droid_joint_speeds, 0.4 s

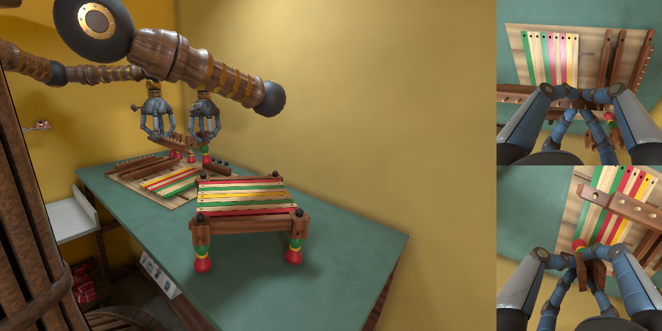R joints 42 71 -84 106 71 -100 15, 666 -157 218, 2 0 -100, 70 72 1, 34, tips 0 -19 171, 31 -9 176, -5 34 176, -15 -3 170. L joints 34 76 -90 111 77 -94 17, 606 51 217, 0 -1 -100, -50 87 -1, 24, tips 0 22 175, 19 6 174, -4 -22 174, -21 -8 175. Torso joints 388. Base. Camera -312 -667 517, 89 27 -37, 31 -95 3

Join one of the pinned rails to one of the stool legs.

[0.61, 0.03, -0.31, 0.71, 0.03, 0.09, 0.57, 0.90, 0.000, -0.005, 0.004, -0.003, 0.005, -0.003, 0.003, -0.002, 0.000, -0.002, 0.000, 0.003, 0.00, 0.00, 0.01, -0.02, 0.01, 0.00, -0.02, 0.95, -0.003, 0.000, 0.000, 0.000, 0.000, 0.000, 0.006, 0.000, 0.000, -0.003, 0.000, 0.000, -0.002, 0.000, 0.000, 0.000]
